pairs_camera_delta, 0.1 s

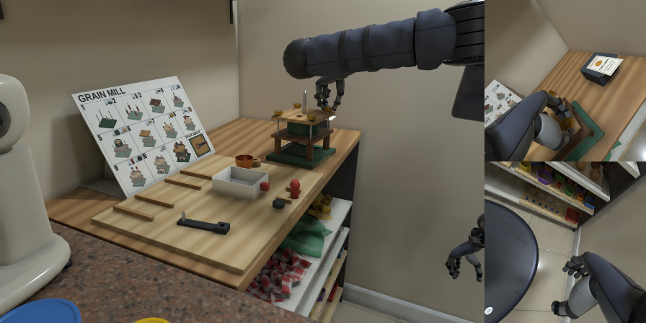R 792 406 1224, 25 97 6, -60 11 79, 60, tips 15 9 125, 21 84 126, 4 85 125, -12 85 122, -28 87 109. L 293 -185 1162, 1 94 35, 67 25 -69, 19, tips 16 -30 124, 23 -63 125, 6 -65 125, -10 -40 65, -21 -39 59. Camera 1308, -1 -94 -35

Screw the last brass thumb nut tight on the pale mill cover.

R: position x=+0 y=+0 z=+0 rotation rx=+0.1 ry=+0.0 rz=-0.1 grip=-1 thumb thumb_x=+0 thumb_y=+0 thumb_z=+0 index index_x=+0 index_y=-1 index_z=+0 middle middle_x=+0 middle_y=-1 middle_z=+0 ring ring_x=+0 ring_y=+0 ring_z=+0 little little_x=+0 little_y=+0 little_z=+0 | L: position x=-1 y=+0 z=-1 rotation rx=+0.1 ry=+25.3 rz=+9.5 grip=-16 thumb thumb_x=+1 thumb_y=-19 thumb_z=-6 index index_x=-1 index_y=+9 index_z=-3 middle middle_x=+0 middle_y=+11 middle_z=-4 ring ring_x=+0 ring_y=+0 ring_z=-3 little little_x=+1 little_y=+0 little_z=-3
